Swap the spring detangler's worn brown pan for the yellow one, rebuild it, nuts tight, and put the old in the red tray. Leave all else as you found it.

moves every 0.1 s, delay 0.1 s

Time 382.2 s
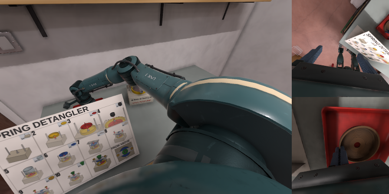C541 R417639352500600500431500573004e483552338 L376547250500600499563500578110e390504177 E449541

hold
R501500500
R501502500
R500504500
R499505500
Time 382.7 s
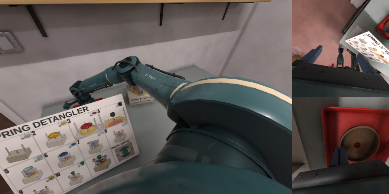C541 R417640352500600500431500573004e483552338 L376547250500600499563500578110e389504177 E449541

R500505500
R500500500
hold
hold
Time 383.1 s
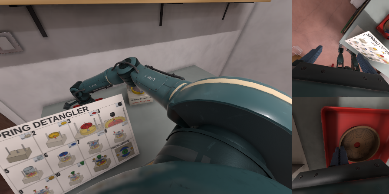C541 R416640353500600500431500573004e483553338 L376547250500600499563500578110e389504177 E449541

R501500500
hold
hold
R500500500500500500515
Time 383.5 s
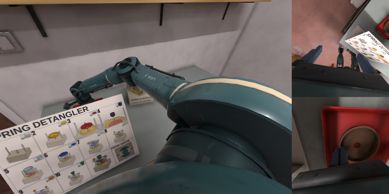C541 R417640352500600500431500573004e483553338 L376547250500600499563500578110e389504177 E449541

hold
hold
hold
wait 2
R500490500
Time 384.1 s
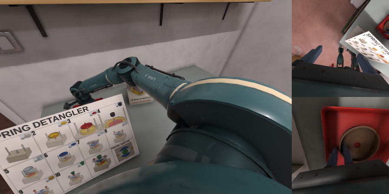C541 R417640352500600500431500573019e483552338 L376547250500600499563500578110e389504177 E449541

R500479500
R500470500
R500465500500500500540
R500458500500500499540
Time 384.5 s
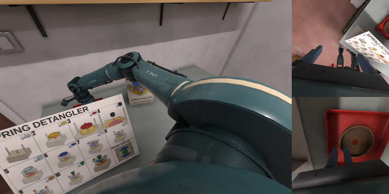C541 R417632352500600500431500573019e485548339 L376547250500600499563500578110e389504177 E449541

R500454499500500499540
R501452500500500500540
R501454500499500500540
R500462499499500500540
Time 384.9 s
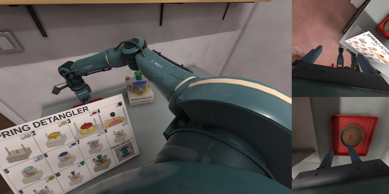C541 R417613353500600501431499573051e488537341 L376547250500600499563500578110e390504177 E449541

R500474499500500500540
R500487500500500499540
R500496500500500499532
R500500500
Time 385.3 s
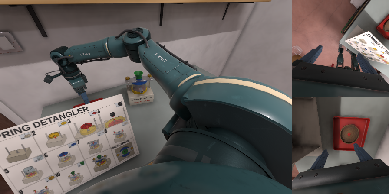C541 R417600353500600500431500573087e490531342 L376547250500600499563500578110e389504177 E449541

hold
hold
hold
hold
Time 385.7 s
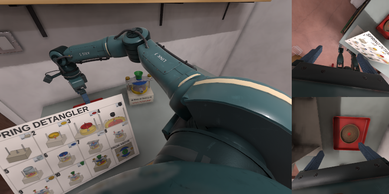C541 R417600353500600500431500573110e489531341 L376547250500600499563500578110e389504177 E449541

hold
hold
hold
hold
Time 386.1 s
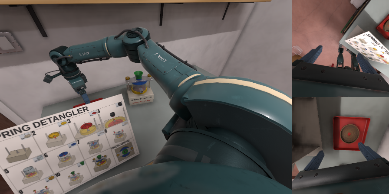C541 R417600353500600500431500573110e489531341 L376547250500600499563500578110e389504177 E449541

hold
hold
hold
hold
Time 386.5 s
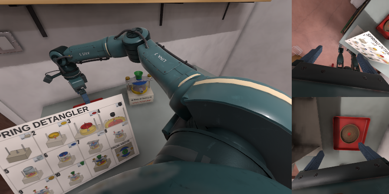C541 R417600352500600500431500573110e489531341 L376547250500600499563500578110e389504177 E449541

done
